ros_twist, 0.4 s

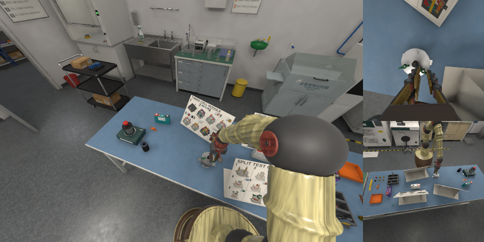R 452 76 120, 0 0 -100, 14 -99 0, 19. Base. Camera 53 210 922, 65 15 -75, 22 -97 0

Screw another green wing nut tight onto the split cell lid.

twist: {linear: {x: -0.001, y: 0.002, z: -0.015}, angular: {x: -0.02, y: 0.00, z: 1.37}}
gripper: {position: 0.019}
cmd_vel: {linear: {x: 0.000, y: 0.000}, angular: {z: 0.000}}
